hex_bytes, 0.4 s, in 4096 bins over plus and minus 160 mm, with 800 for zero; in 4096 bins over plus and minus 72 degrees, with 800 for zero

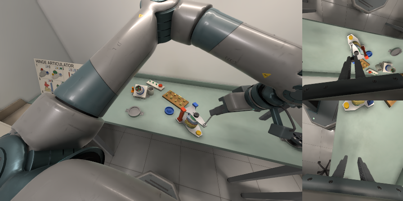R 518 392 280, -1 100 1, 18 0 98, 38. L 268 344 253, -5 91 41, -99 0 -11, 12. Base. Head 25 47. Camera 563, 0 73 68, 100 0 0

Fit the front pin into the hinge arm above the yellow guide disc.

800800800800800800B3C8E67F7A1C7FE809800FFB800800800800800
